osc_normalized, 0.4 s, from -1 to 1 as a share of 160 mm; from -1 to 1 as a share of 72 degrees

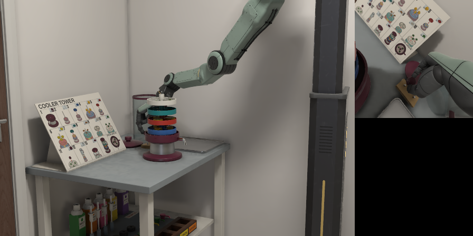R 720 -262 84, 0 0 -100, 98 20 0, 13, tips 19 33 149, 20 78 150, 8 53 77, -13 50 68. Camera -238 1842 548, 35 -92 -17, -93 -36 -1

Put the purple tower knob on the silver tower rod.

[0.002, -0.001, 0.156, 0.000, 0.000, 0.000, 1.00, 0.000, 0.000, 0.000, 0.000, 0.000, 0.000, 0.000, 0.000, 0.000, 0.000, 0.014, -0.008]
